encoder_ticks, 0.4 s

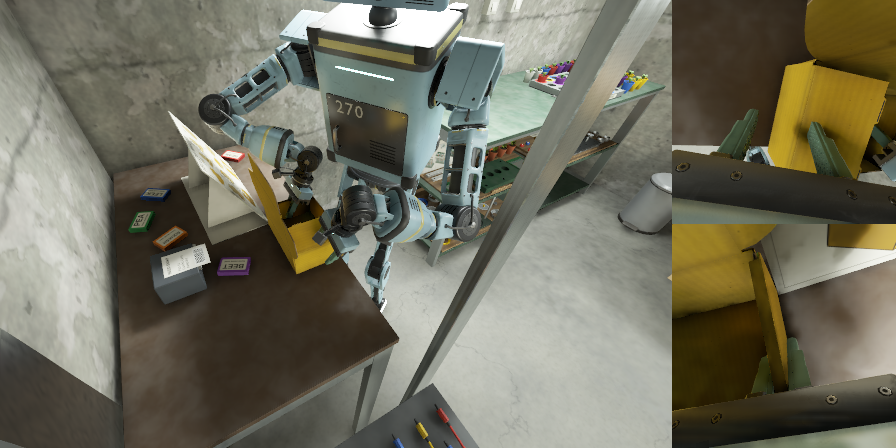R joints 80 30 -117 129 32 -95 140, 296 -157 24, 38 -21 -90, -48 -88 0, 9. L joints 40 19 -35 108 50 -98 23, 417 75 96, 5 -42 -91, -45 -82 36, 58. Torso joints 495. Base. Camera 870 388 719, -62 -38 -69, -54 84 2
2956,2392,713,3519,2409,963,3636,9,2505,2268,1654,3282,2621,937,2304,58,495,0,0,2048

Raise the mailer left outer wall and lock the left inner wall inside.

2950,2380,704,3509,2390,952,3645,0,2519,2227,1498,3302,2411,920,2379,67,495,0,0,2048
